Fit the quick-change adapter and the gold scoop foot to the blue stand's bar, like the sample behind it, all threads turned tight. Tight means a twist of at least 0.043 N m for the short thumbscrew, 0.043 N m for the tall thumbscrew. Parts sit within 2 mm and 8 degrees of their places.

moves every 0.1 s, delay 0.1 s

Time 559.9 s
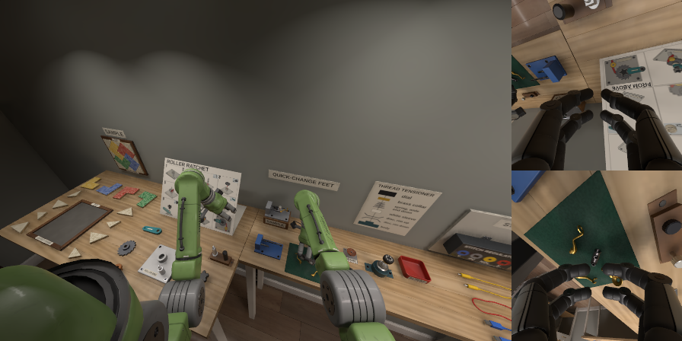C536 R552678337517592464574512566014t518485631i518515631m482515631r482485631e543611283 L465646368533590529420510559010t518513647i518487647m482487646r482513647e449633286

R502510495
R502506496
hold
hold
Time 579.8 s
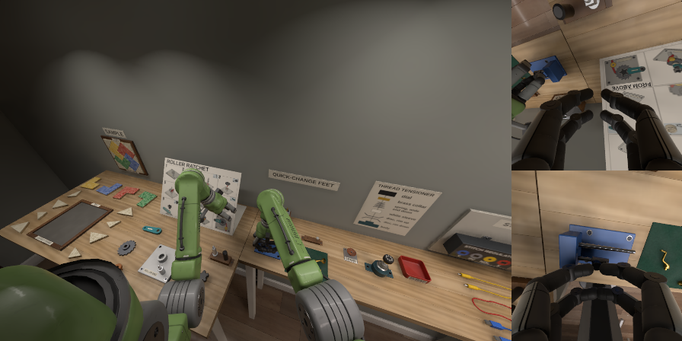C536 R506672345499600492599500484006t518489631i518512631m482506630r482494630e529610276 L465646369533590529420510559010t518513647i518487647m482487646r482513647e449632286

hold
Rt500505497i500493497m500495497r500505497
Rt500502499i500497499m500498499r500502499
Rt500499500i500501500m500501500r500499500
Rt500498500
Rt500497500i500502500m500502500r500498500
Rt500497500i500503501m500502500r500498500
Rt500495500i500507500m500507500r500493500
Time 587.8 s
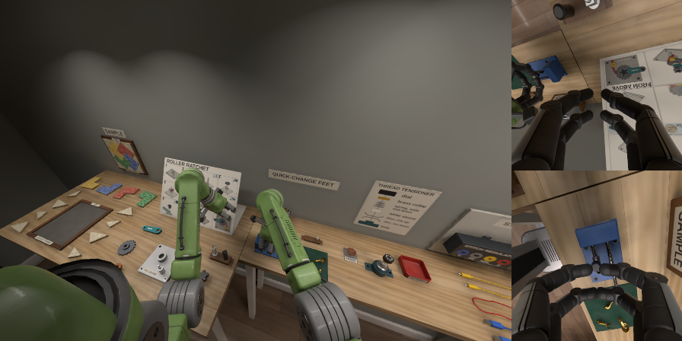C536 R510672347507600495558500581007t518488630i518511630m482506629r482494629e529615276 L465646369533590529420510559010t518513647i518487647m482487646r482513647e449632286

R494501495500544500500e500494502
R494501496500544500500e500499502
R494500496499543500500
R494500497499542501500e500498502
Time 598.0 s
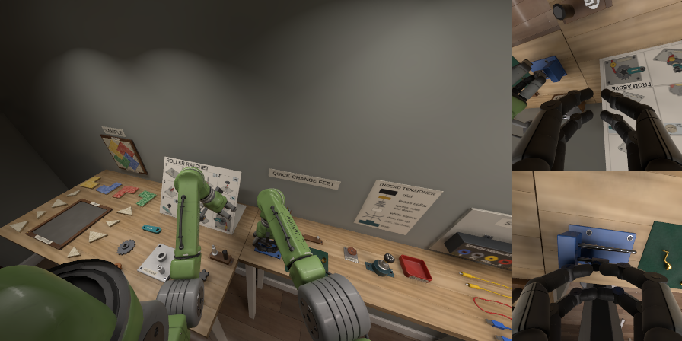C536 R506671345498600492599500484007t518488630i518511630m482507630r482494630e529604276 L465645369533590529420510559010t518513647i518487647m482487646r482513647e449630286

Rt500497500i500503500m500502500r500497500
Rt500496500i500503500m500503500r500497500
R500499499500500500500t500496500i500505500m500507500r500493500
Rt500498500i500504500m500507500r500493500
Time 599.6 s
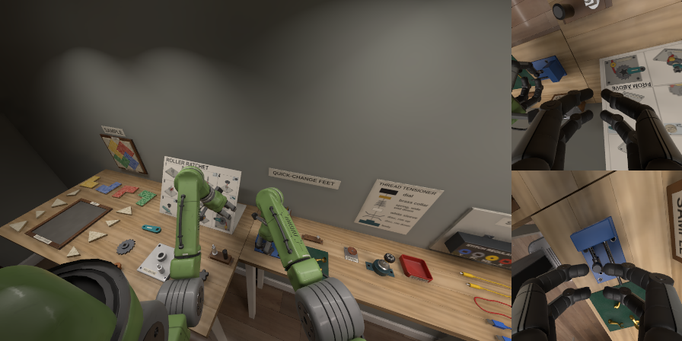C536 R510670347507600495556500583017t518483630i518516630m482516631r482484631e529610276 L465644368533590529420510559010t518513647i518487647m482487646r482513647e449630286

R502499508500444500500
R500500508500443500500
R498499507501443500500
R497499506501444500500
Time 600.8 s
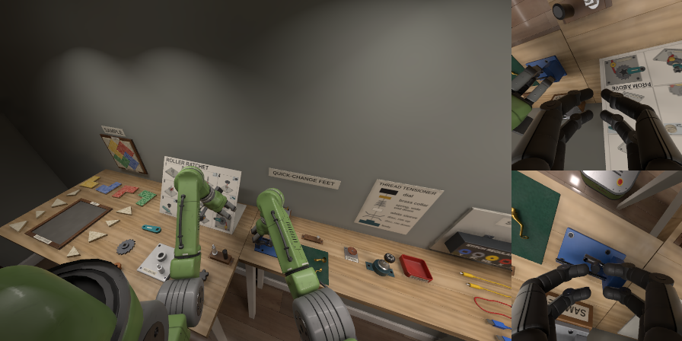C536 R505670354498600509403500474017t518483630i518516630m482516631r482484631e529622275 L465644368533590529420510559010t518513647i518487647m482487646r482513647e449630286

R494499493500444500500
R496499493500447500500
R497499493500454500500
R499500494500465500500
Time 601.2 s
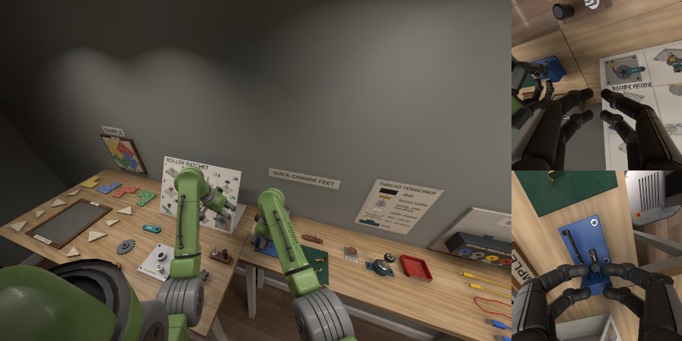C536 R503670352492600504451500413017t518483630i518516630m482516631r482484631e529623276 L465644369533590529420510559010t518513647i518487647m482487646r482513647e449630286

R500500495500478500500
hold
R500498498500498500500
R500499499
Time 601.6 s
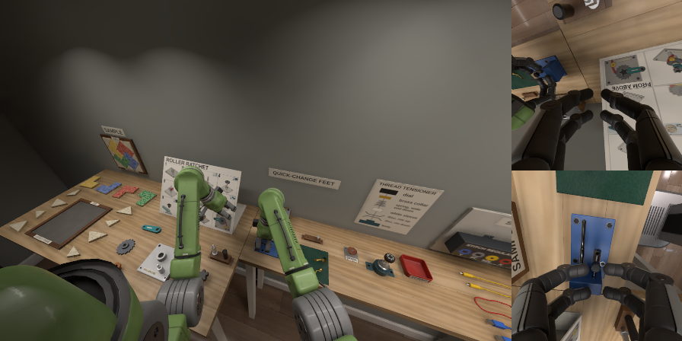C536 R502670350491600501484500401017t518483630i518516630m482516631r482484631e529624276 L465644368533590529420510559010t518513647i518487647m482487646r482513647e449630286

hold
Rt500505500i500495500m500495500r500505500
hold
Rm500495500r500505500
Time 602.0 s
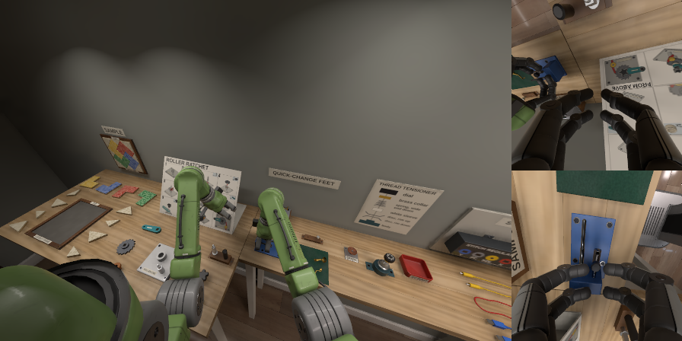C536 R502670350491600501484500401015t518484630i518516630m482515631r482484631e529623277 L465644369533590529420510559010t518513647i518487647m482487646r482513647e449630286

Rt500503500i500495500m500495500r500505500
Rt500498500i500501500m500495500r500505500
Ri500501500m500495500r500505500
Rm500495500r500505500
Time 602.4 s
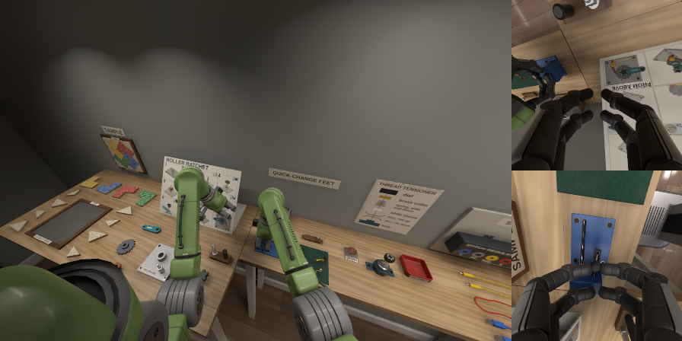C536 R502670350491600501484500401008t518487631i518512631m482509631r482491631e529623277 L465644369533590529420510559010t518513647i518487647m482487646r482513647e449630286

Rt500503499i500495498m500498498r500502498
Rt500506498i500492496m500495496r500505496
Rt500503500i500498500m500497499r500503499
Ri500499499m500497499r500503499
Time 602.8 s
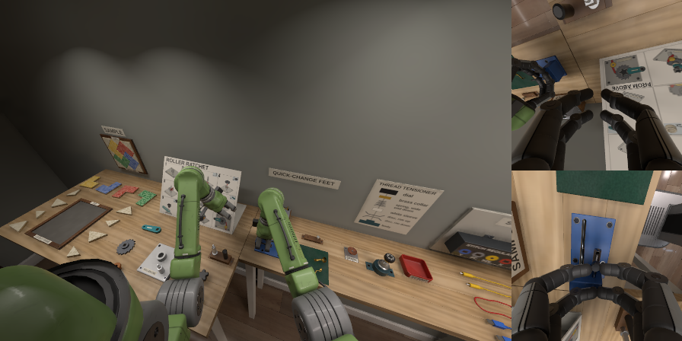C536 R502670350491600501483500401008t518487630i518511630m482506630r482493630e529623277 L465644369533590529420510559010t518513647i518487647m482487646r482513647e449630286

Rt500503499i500496498m500494498r500506498
R501499499501505500500t500503498i500495497
R501499501501514500500t500504498i500494498m500493497
R502499502500525500500r500506497
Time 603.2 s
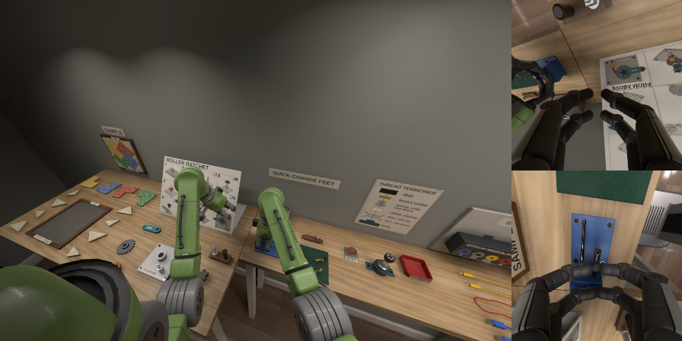C536 R502670350492600502481500402007t518488630i518511630m482506631r482494631e529624277 L465644369533590529420510559010t518513647i518487647m482487646r482513647e449630286

R503500503500535501500
R504500504500541501500i500494497m500493496r500507496
R505500504500543500500t500504497i500493496m500492495r500508495
R506500503500543500500
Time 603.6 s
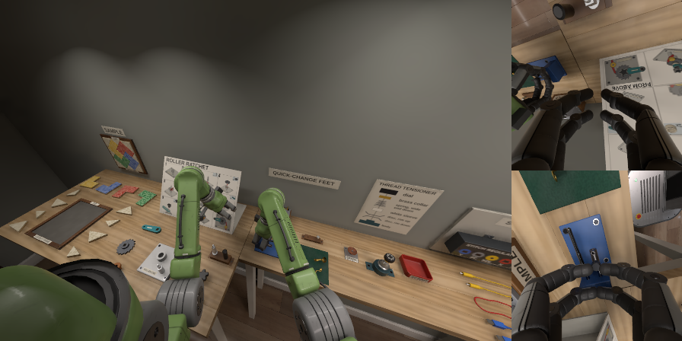C536 R503670352493600506440500420007t518488630i518511631m482505631r482494631e529622276 L465644369533590529420510559010t518513647i518487647m482487646r482513647e449630286

R506500503500544500500t500506497i500491495m500490494r500510494
R507499502500544500500
R507499500500543500500
R507500499501543500500
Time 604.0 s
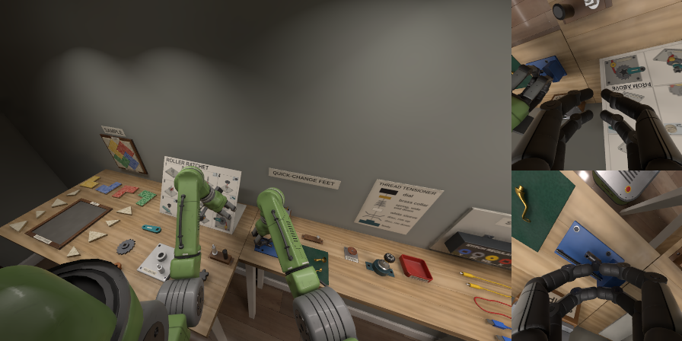C536 R505670354498600508405500470007t518488630i518511631m482505631r482494631e529620276 L465644369533590529420510559010t518513647i518487647m482487646r482513647e449630286

R507500498501543500500
R507500497500544501500
R506500496500544501500e500496502
R506500496500544500500
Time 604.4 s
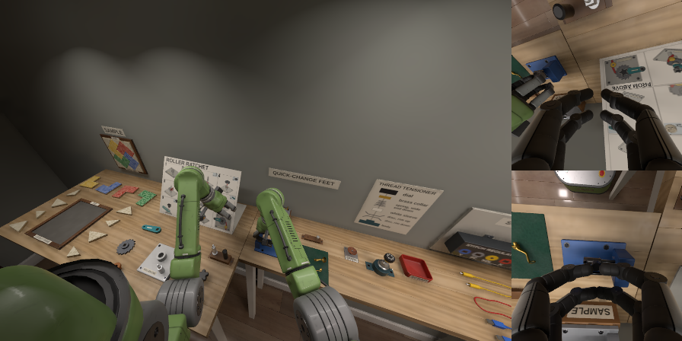C536 R508670354503600509405500531007t518488630i518511631m482505631r482494631e529618275 L465644369533590529420510559010t518513647i518487647m482487646r482513647e449630286

R505500495500544500500
R505500494500544500500
R504500493500544500500
R503500493500543500500
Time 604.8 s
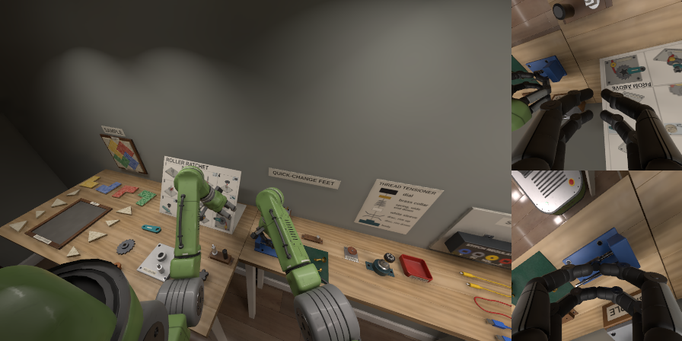C536 R510670352507600505441500581007t518488630i518511630m482505631r482494631e529615275 L465644369533590529420510559010t518513647i518487647m482487646r482513647e449630286

R502500492500543500500
R501500492500544500500
R499500492500544500500e500495502
R498500492500544500500e500499502
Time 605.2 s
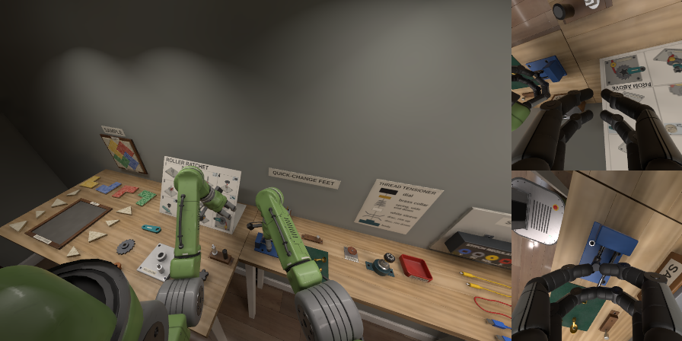C536 R511670350509600500499500600007t518488631i518511630m482505631r482494631e529610276 L465644369533590529420510559010t518513647i518487647m482487646r482513647e449630286

R497500493500544501500e500500502
R496500493500544501500e500499502
R495500494500543500500e500500502
R495500495500543500500e500499502
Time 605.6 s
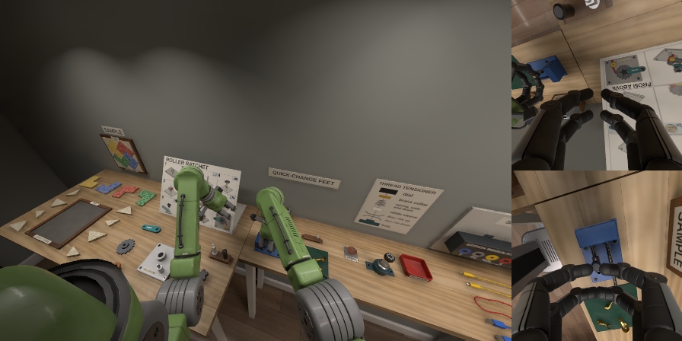C536 R510670347507600495558500581007t518488631i518511630m482505631r482494631e529610276 L465643369533590529420510559010t518513647i518487647m482487646r482513647e449629286

R494500495500544500500e500500502
R494500496500544500500e500500502
R493500497500544500500e500498502
R494500498500539501500e501498501
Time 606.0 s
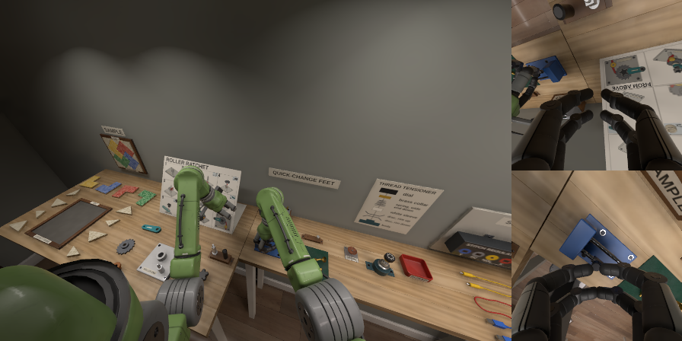C536 R508670345503600492595500532007t518488630i518511631m482505631r482494631e529610276 L465644369533590529420510559010t518513647i518487647m482487646r482513647e449629286

R495500499500532501500e501501501
R497500499500521501500e500502501
R498500499500510500500
hold
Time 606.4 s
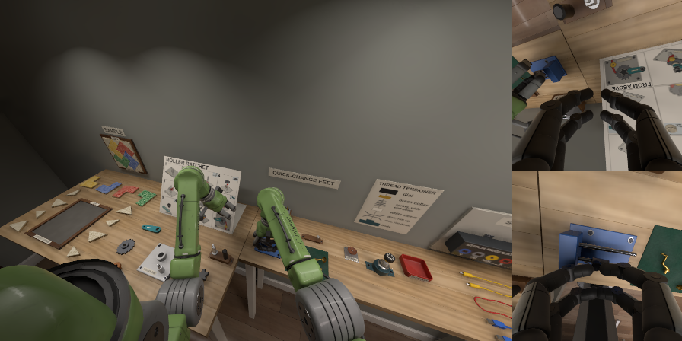C536 R506670345499600492599500487007t518489631i518512631m482505631r482494631e529610276 L465644369533590529420510559010t518513647i518487647m482487646r482513647e449630286

hold
Rt500504498i500493497m500493496r500508496
Rt500501499i500497499m500497499r500503499
Rt500499500i500501500m500501500r500499500
Rt500498500
Rt500497500i500502500m500502499r500498499
Rt500497500i500503500m500502499r500498499
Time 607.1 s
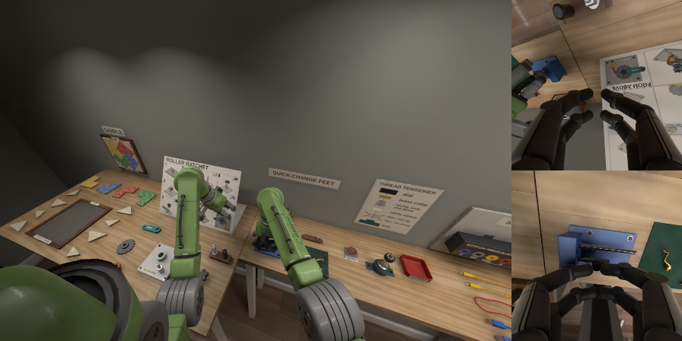C536 R506670345499600492599500484008t518488630i518512630m482507631r482493631e529610276 L465644369533590529420510559010t518513647i518487647m482487646r482513647e449630286

Rt500495500i500506501m500507500r500493500
Rt500497500i500507500m500509500r500492500
Rt500499500i500504500
Ri500500499
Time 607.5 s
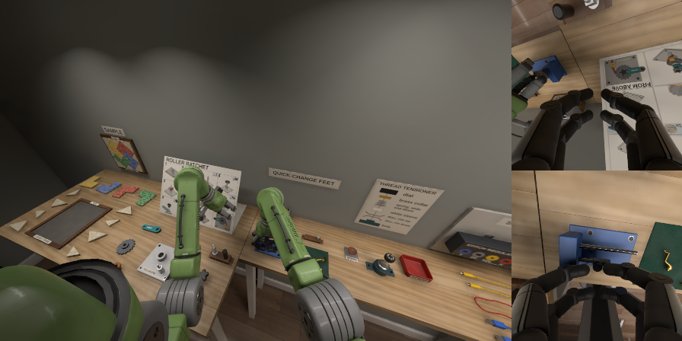C536 R506670345499600492599500484018t518483631i518517631m482512631r482487631e529610276 L465644369533590529420510559010t518513647i518487647m482487646r482513647e449630286

R501499499500498500500i500497500
R502499498501491501500
R504499498503481501500
R506500499504468502500
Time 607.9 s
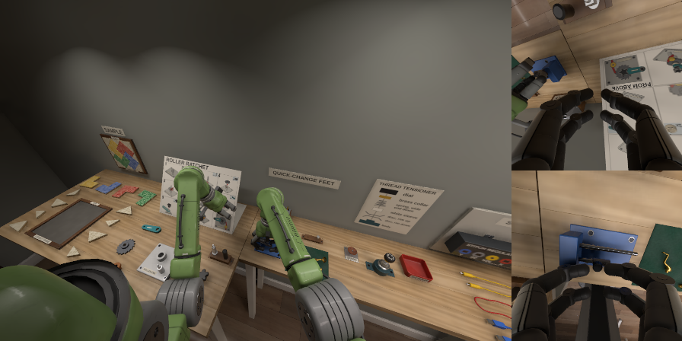C536 R506670345499600492599501489017t518484630i518517630m482516631r482484631e529610276 L465644368533590529420510559010t518513647i518487647m482487646r482513647e449630286

R507500500504457502500e503515497 Le500499501
R508501501503450501500
R508501503503446501500
R507500504503445501500
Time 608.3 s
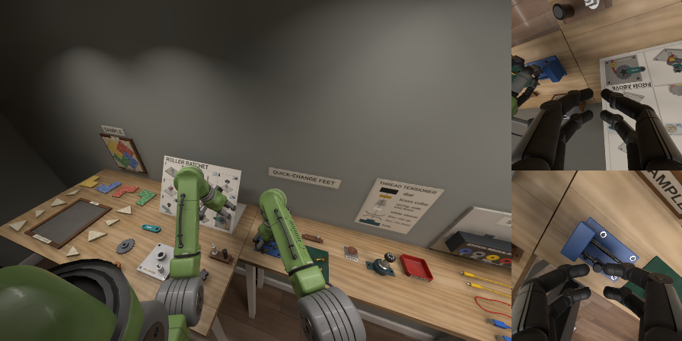C536 R508670346499600497590502544016t518484630i518516631m482516631r482484631e530615274 L465643369533590529420510559010t518513647i518487647m482487646r482513647e449629286

R506500505503445500500
R505500506502445500500
R503500507501445500500
R501500507501447500500
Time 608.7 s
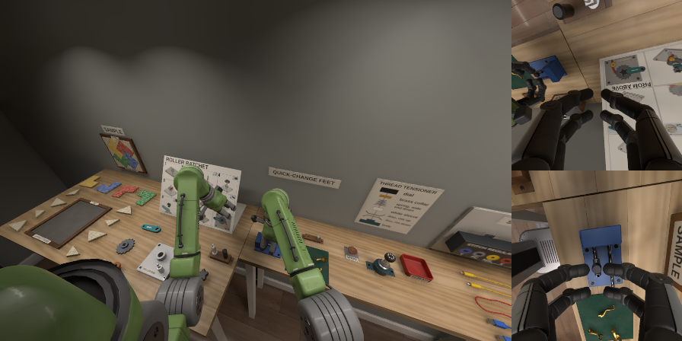C536 R511670348500600500532500595016t518484630i518516631m482516631r482484631e531619274 L465643369533590529420510559010t518513647i518487647m482487646r482513647e449629286

R500500506501451500500
R500499504500461500500
R500500502500473500500
R499499501501486500500
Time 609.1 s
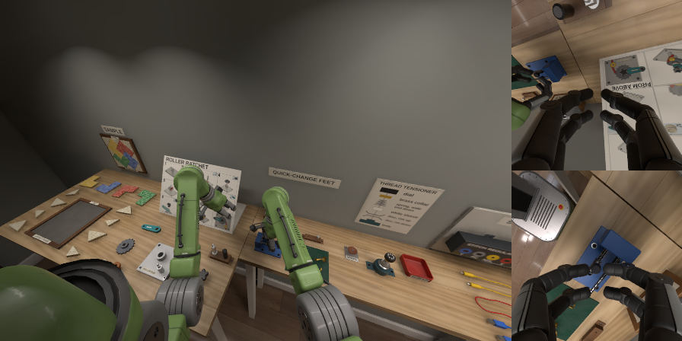C536 R511670351500600500465500594016t518484630i518516631m482516631r482484631e531620277 L465643369533590529420510559010t518513647i518487647m482487646r482513647e449629286

R500500499500495500500
R500499499500499500500
hold
hold
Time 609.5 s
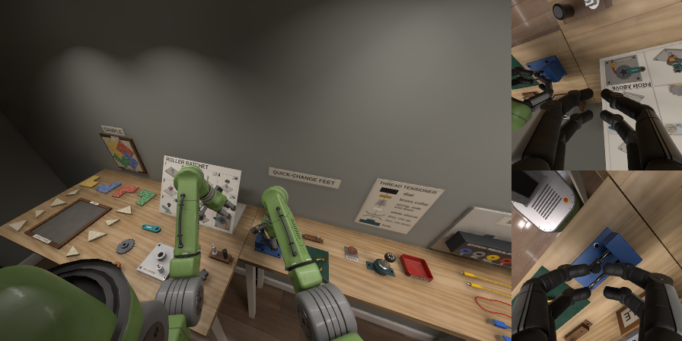C536 R510670352500600500453500588016t518484630i518516631m482516631r482484631e530620278 L465643368533590529420510559010t518513647i518487647m482487646r482513647e449629286

R502499498
R503499498
hold
hold
hold
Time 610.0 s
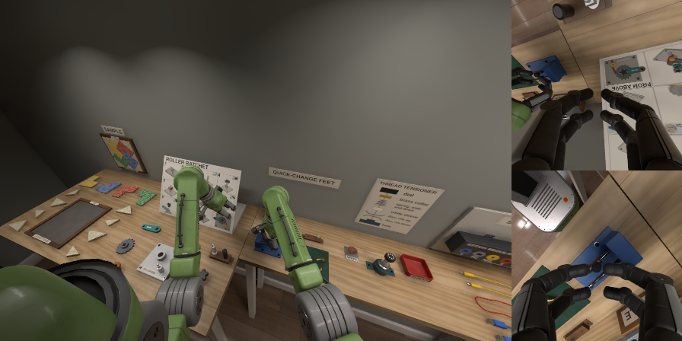C536 R511670352500600500453499589016t518484630i518516631m482516631r482484631e531620278 L465643369533590529420510559010t518513647i518487647m482487646r482513647e449629286

Rt500505500i500495500m500495500r500505500
hold
Ri500495500m500495500r500505500
Rt500498500i500500499m500495500r500505500
Rm500495500r500505500
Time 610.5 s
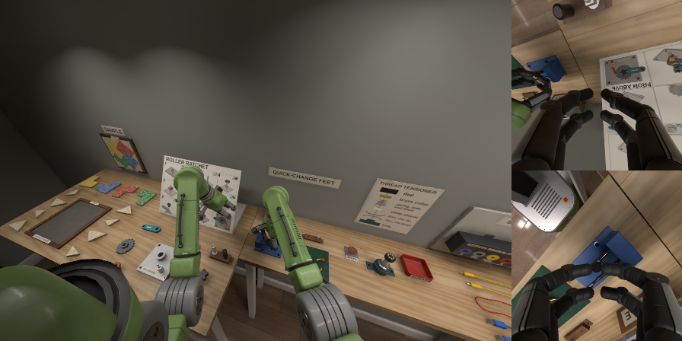C536 R511670352500600500453499589009t518487631i518513631m482512631r482489631e531620277 L465643369533590529420510559010t518513647i518487647m482487646r482513647e449629286

Rm500495500r500505500
Rm500495500r500505500
Rt500504499i500496499m500497498r500503498
Rt500508497i500490496m500491494r500509494
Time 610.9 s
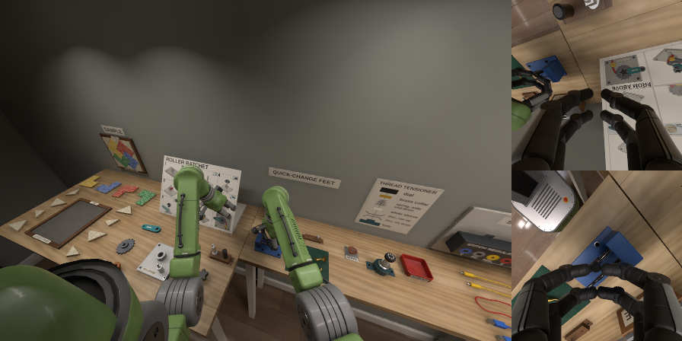C536 R511670352500600500454500589012t518485631i518513630m482507631r482493631e531620277 L465643369533590529420510559010t518513647i518487647m482487646r482513647e449629286

Rt500505500i500496501m500497499r500503499
Rt500503498i500496498m500494497r500506497
Rt500506496i500490494m500489494r500511494
Rt500510493i500485489m500484489r500516489
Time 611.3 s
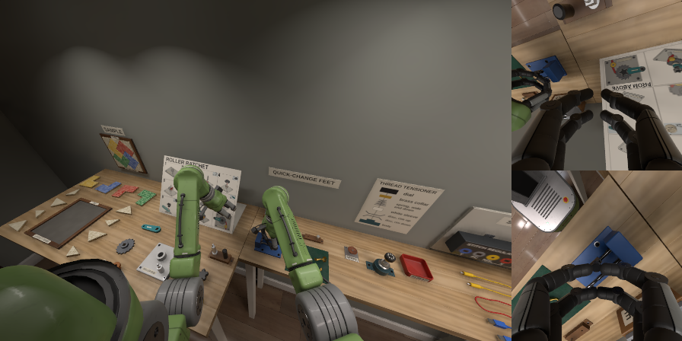C536 R511670352500600500453499589008t518488631i518512631m482506631r482494630e531620278 L465643369533590529420510559010t518513647i518487647m482487646r482513647e449629286

Ri500485490
R501500498500505500500t500510494i500484490m500483489r500517489
R501500497500515500500
R502500495500523500500
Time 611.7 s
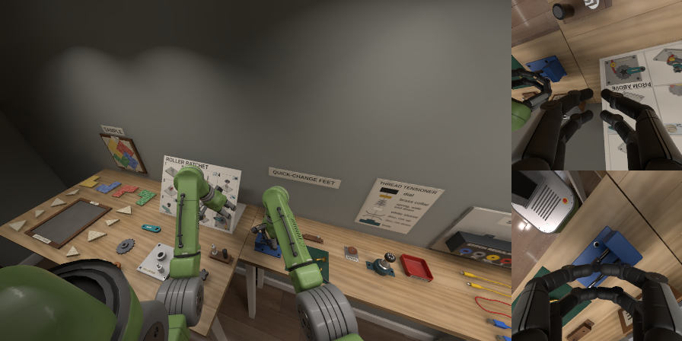C536 R511670352500600500458500591007t518488630i518512630m482506630r482495630e531620277 L465643369533590529420510559010t518513647i518487647m482487646r482513647e449629286

R502500494500526500500
R501500495500527500500
R501500495500526500500
R500500494500525500500
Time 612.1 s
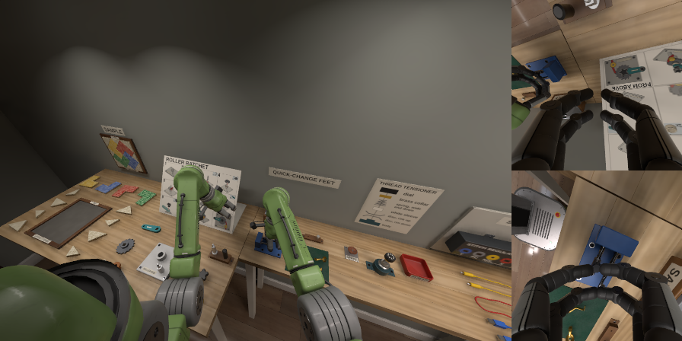C536 R512670350500600500494500600007t518488630i518512630m482506631r482495631e531619276 L465643369533590529420510559010t518513647i518487647m482487646r482513647e449629286

R500500494500525499500
R500500495500526499500
R499500495500526500500t501509495i500485491m500484490r500515490
R499500495500526500500t501510494i500484490m500483488r500517488
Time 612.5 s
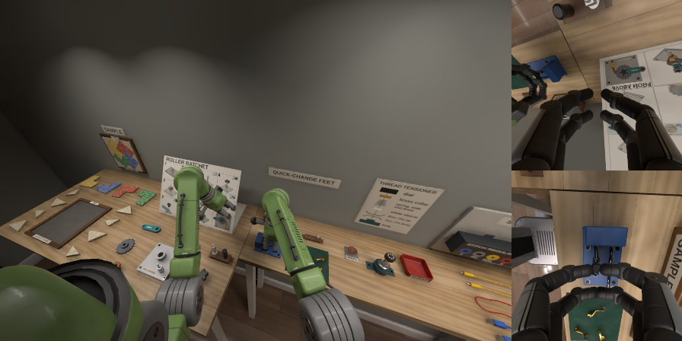C536 R511670348501600500530500595007t518488630i518511630m482506631r482495631e531618274 L465643369533590529420510559010t518513647i518487647m482487646r482513647e449629286

R498500495500525500500r500517489
R498500495500524500500
R497500496500523500500
R498500497500518500500
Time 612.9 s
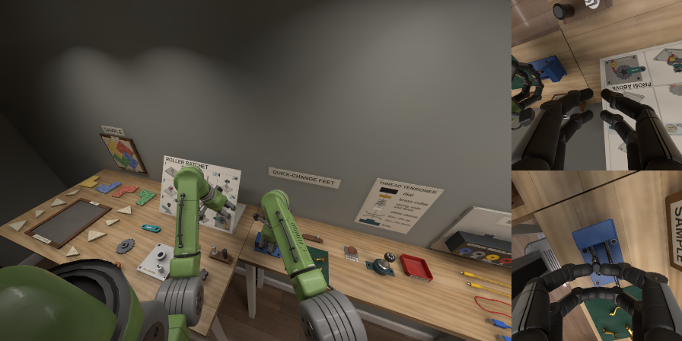C536 R510670347500600500561500579007t519489630i518512630m482505630r482495630e531616273 L465643369533590529420510559010t518513647i518487647m482487646r482513647e449629286

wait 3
Rt500505498i500491495m500491495r500509495
Rt500501500i500499500m500499500r500501500
Rt500499500i500501500m500501500r500499500
Rt500498500i500502500m500501500r500499500
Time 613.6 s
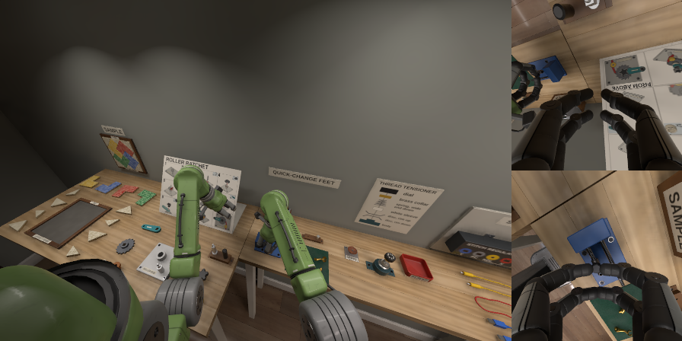C536 R510670347500600500570500572007t519488630i518512630m482506631r482495631e531615272 L465643369533590529420510559010t518513647i518487647m482487646r482513647e449629286

Rt500497500i500502500m500502499r500498499
Rt500497500i500503500m500502499r500498499
Rt500493500i500507500m500510499r500490499
R501499498t500495500i500505500r500490500
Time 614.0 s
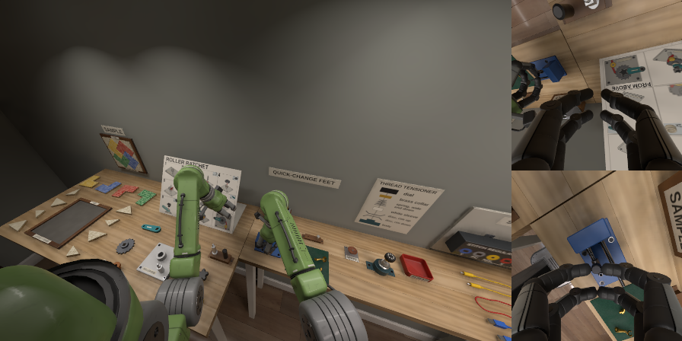C536 R510671346500600500570500572013t519485630i518514630m482508631r482492630e531615272 L465643369533590529420510559010t518513647i518487647m482487646r482513647e449629286

Rt500498500i500502500m500508500
hold
R501497499
R501492499
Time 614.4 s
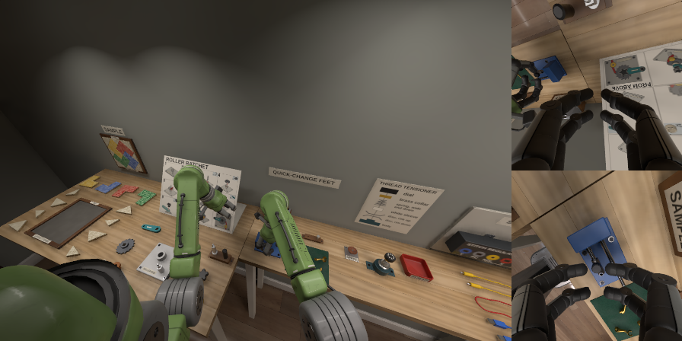C536 R510671346500600500570500572021t519481630i518518630m482517630r482483630e531615272 L465643369533590529420510559010t518513647i518487647m482487646r482513647e449629286

R502488499500497500500
R503488499500491500500
R505487498500484500500
R507486498500478500500
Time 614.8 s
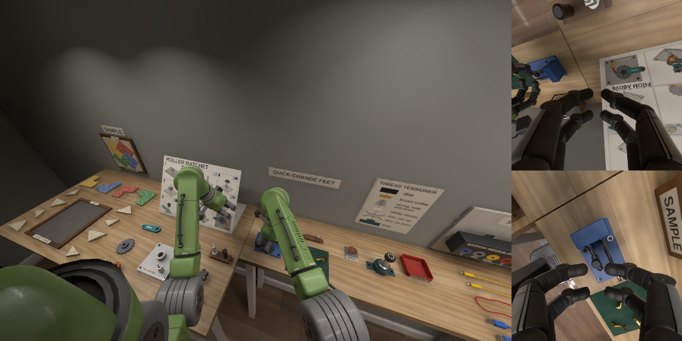C536 R511667346501600500566500575020t519482630i518518630m482518630r482482631e531614272 L465643369533590529420510559010t518513647i518487647m482487646r482513647e449629286

R508486498500475500500
R507487499500475501500
R506489499500480500500
R504491499500485500500
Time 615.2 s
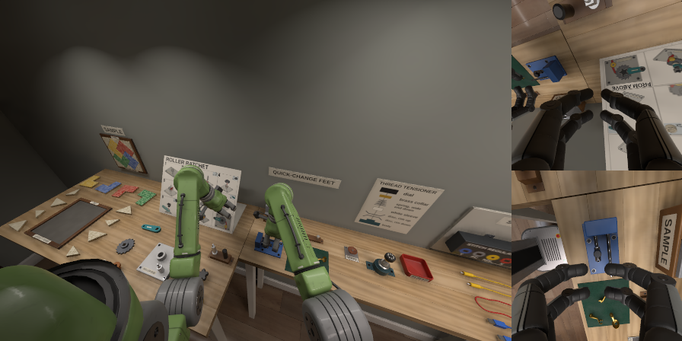C536 R513662346500600500538500593020t519482630i518518630m482518630r482482631e532613272 L465643369533590529420510559010t518513647i518487647m482487646r482513647e449629286

R502494499500491500500
hold
hold
R501500498500500500500
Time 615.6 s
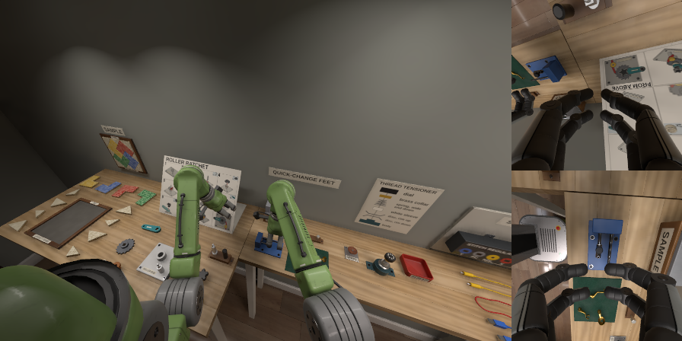C536 R514659346500600500523500597020t519482630i518518630m482518630r482482631e533612273 L465643369533590529420510559010t518513647i518487647m482487646r482513647e449629286

hold
hold
R505499501500495500500t500501500
R510499503500488500500
R516499505500479500500
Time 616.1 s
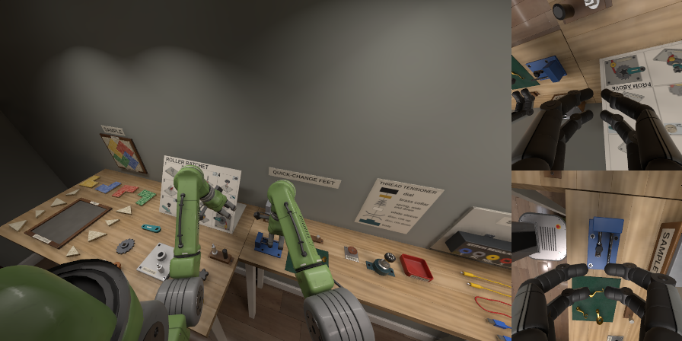C536 R515659347500600500519500598020t519482630i518518630m482518630r482482631e533612273 L465643369533590529420510559010t518513647i518487647m482487646r482513647e449629286

R520500507500471500500e507508509 Le500499501
R525500510500464500500
R528500511500459500500
R528499512500457500500
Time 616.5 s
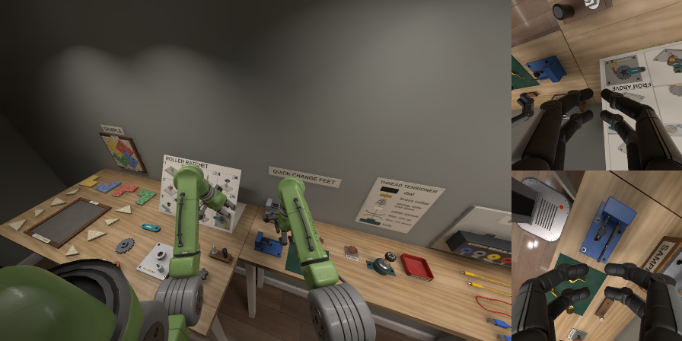C536 R524659351500600500475500597019t519483630i518518630m482518630r482482631e536614276 L465642369533590529420510559010t518513647i518487647m482487646r482513647e449628286

R527500511500456500500
R526500511500457500500
R526500510501456500500
R526500509501456500500
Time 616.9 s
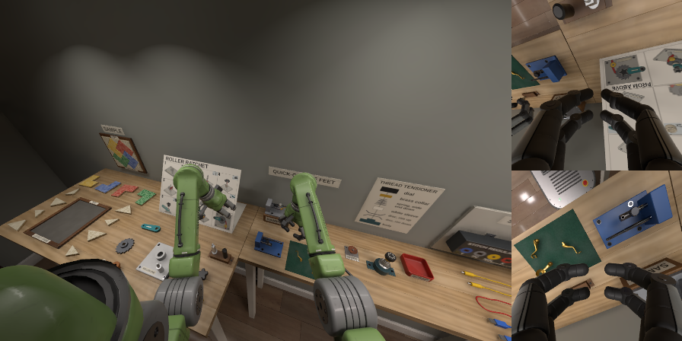C536 R535659356500600499423500564019t519483630i518518630m482518630r482482631e540615281 L465642368533590529420510559010t518513647i518487647m482487646r482513647e449628286

R525501507500456500500
R524501507500456500500
R523501506501456500500
R524500505501456500500
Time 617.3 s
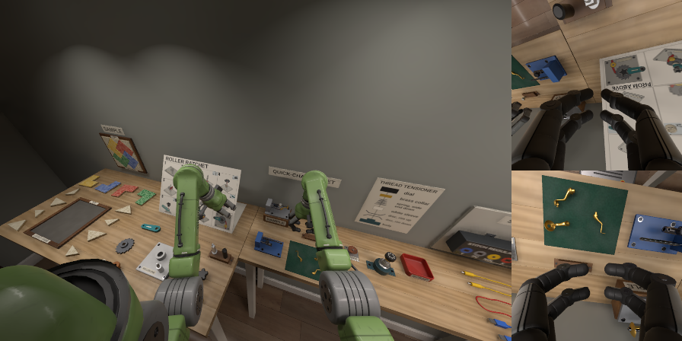C536 R545660360500600499400500507019t519483630i518518630m482518630r482482631e545616285 L465642368533590529420510559010t518513647i518487647m482487646r482513647e449628286

R524501504500456500500
R524501503500457500500
R524503502501458500500
R521508501501463500500
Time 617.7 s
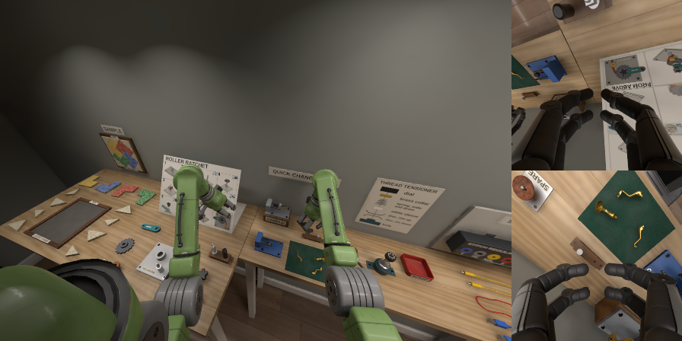C536 R555660362499600499415499448019t519483630i518518630m482518630r482482631e549618288 L465642368533590529420510559010t518513647i518487647m482487646r482513647e449628286

R517514499501471499500
R510517499501483499500
R503517498
R500510499500499500500
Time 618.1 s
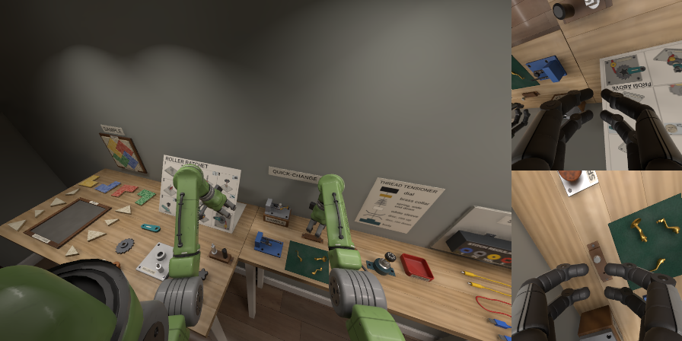C536 R560667362500600500438500421019t519483630i518518630m482518630r482482631e552621288 L465642368533590529420510559010t518513647i518487647m482487646r482513647e449627286

hold
hold
hold
R499506498
R498513498501500500500
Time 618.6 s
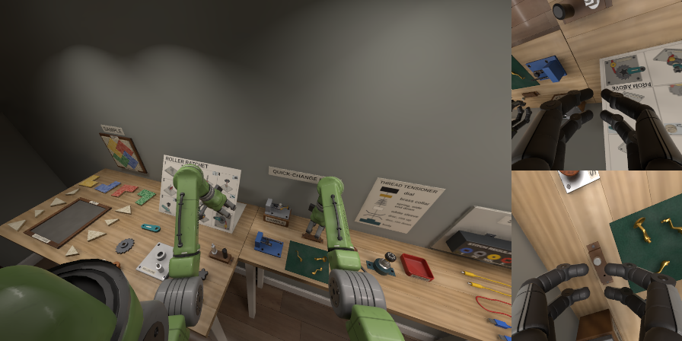C536 R560668363500600500438500421019t519483630i518518630m482518630r482482631e552623287 L465642368533590529420510559010t518513647i518487647m482487646r482513647e449628286

R498516498
R500512498
R500507498
hold
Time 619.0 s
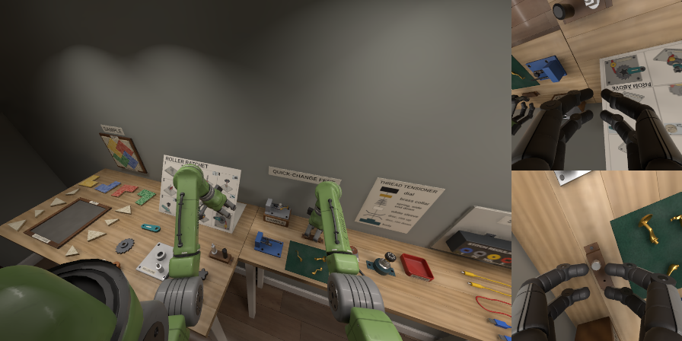C536 R560674362500600500438500421019t519483630i518518630m482518630r482482631e552625286 L465642368533590529420510559010t518513647i518487647m482487646r482513647e449628286

hold
hold
Rt500504500i500496500m500495500r500505500
hold
Rt500504500i500496500m500495500r500505500
